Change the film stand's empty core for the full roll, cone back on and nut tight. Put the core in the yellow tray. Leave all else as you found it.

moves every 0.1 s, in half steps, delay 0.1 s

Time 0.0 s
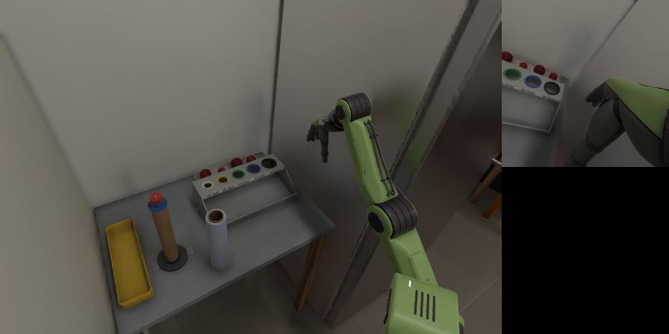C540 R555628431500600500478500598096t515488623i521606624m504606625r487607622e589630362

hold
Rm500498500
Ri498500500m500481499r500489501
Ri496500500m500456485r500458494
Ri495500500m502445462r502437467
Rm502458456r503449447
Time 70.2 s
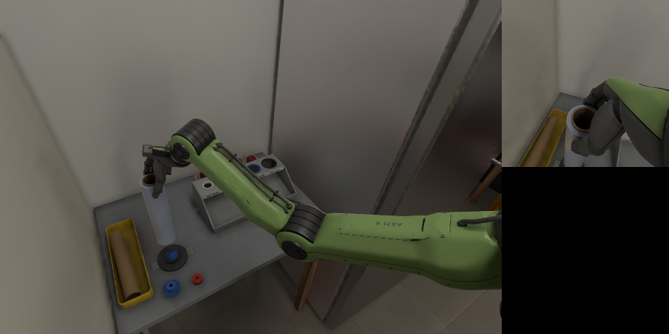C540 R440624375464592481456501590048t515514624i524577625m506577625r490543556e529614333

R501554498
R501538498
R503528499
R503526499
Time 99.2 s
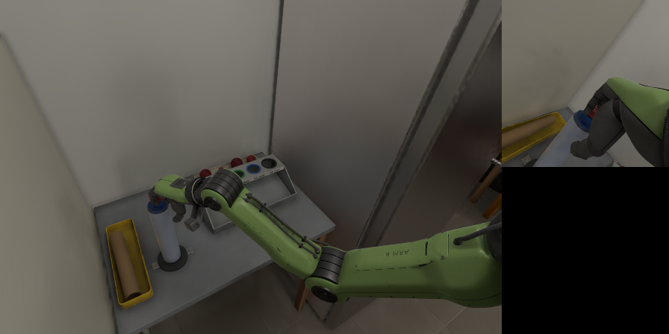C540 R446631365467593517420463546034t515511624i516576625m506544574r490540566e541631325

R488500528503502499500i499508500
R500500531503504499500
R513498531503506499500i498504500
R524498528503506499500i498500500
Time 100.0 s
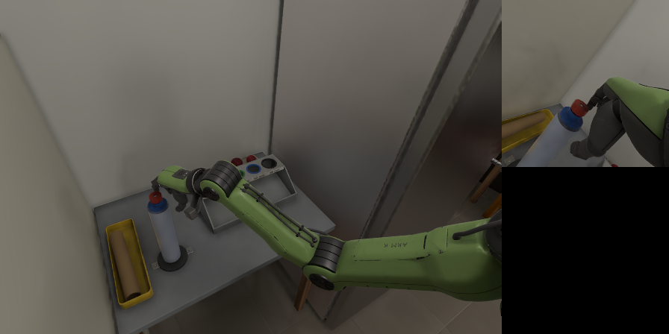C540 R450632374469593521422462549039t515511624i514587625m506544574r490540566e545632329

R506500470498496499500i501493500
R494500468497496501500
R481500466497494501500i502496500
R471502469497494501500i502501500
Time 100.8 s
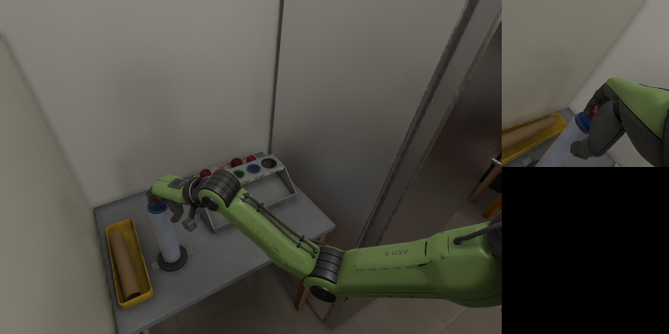C540 R444632366467593517419463546034t515511624i516577625m506544574r490540566e540630325

R500500531503504499500
R511498532503506499500i498505500
R520496532502506501500
R529498523503506499500i498497501
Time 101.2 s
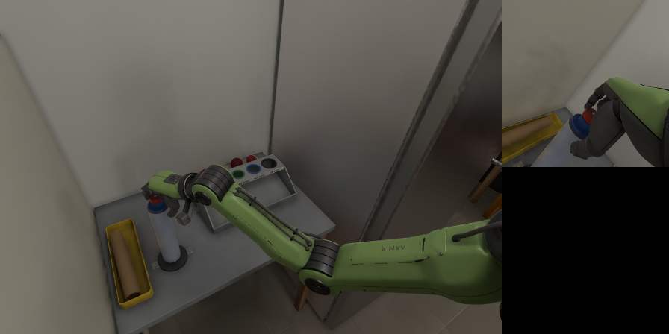C540 R444632372468593519420463548040t515511624i517589625m506544574r490540566e541629328

R534500513503504499500i498494501
R530500493i498492501
R524500479500500500500i499492500
R512500472499498502500i501492500
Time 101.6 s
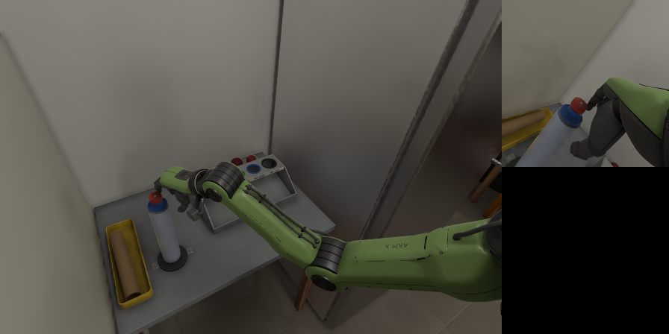C540 R450632374469593521421462549040t515511624i513587626m506544574r490540566e544631329

R497502470497496501500i502493500
R485500468497494501500
R474502467498494499500i502498500
R465502476498494499500i502503500
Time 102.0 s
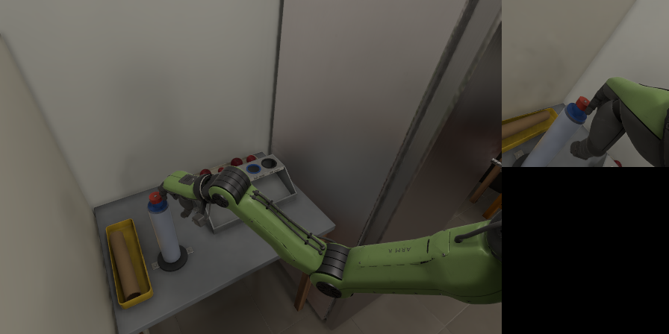C540 R451631369467592519421462548034t515511624i514576625m506543574r490540566e546633326

R462502490497496501500i501505500
R470500510i501508501
R478500525501502498500i500508500
R493500532503504499500i499507500
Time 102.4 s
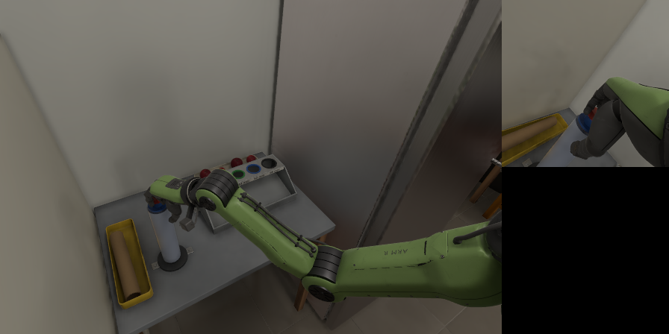C540 R444632366467593517420463546035t515511624i517578625m506544574r490540566e540630325

R504500531503504499500i498506500
R511498523i498503500
R510496512502502501500i497499500
Ri498496500
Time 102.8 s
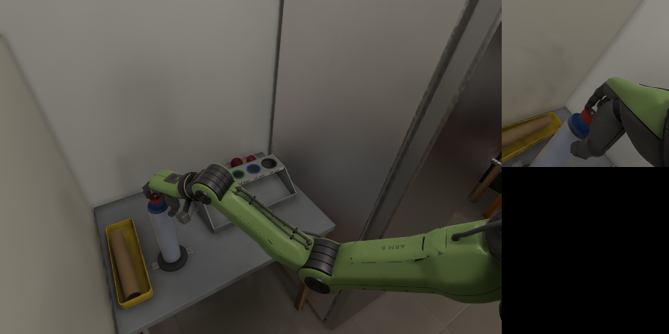C540 R444632371468593519420463547040t515511624i516589625m506544574r490540566e540629327

R503498499i498494500
Ri499492500
Ri499491500
Ri500490500
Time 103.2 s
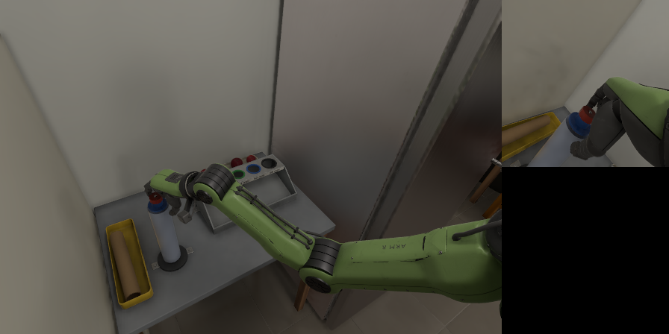C540 R444632372468593519420463547040t515511624i514588625m506544574r490540566e540629327

Ri500489500
Ri500488500
hold
Ri501487499
Ri501487499
R508498502i501486499
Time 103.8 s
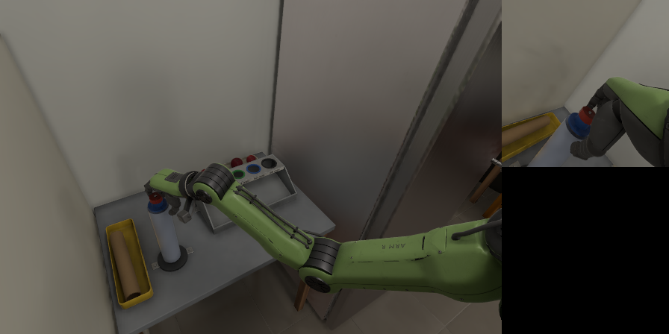C540 R443632372468593519420462547039t515511624i514586625m506544574r490540566e540629327

R516498508500502500500i501486499
R525498513503504499500i501486499
R536498509503504499500i501485499
R536498496
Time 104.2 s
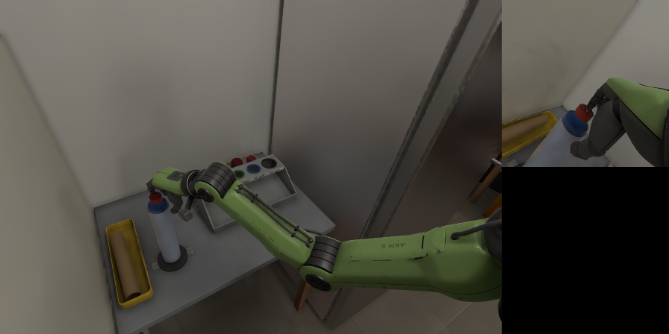C540 R446632374469593521421463548038t515511624i514584625m506544574r490540566e543630329

R528500480i502488500
R514500471500498500500i502495500
R501500471497496501500i500505501
R492500476497496501500i499510501
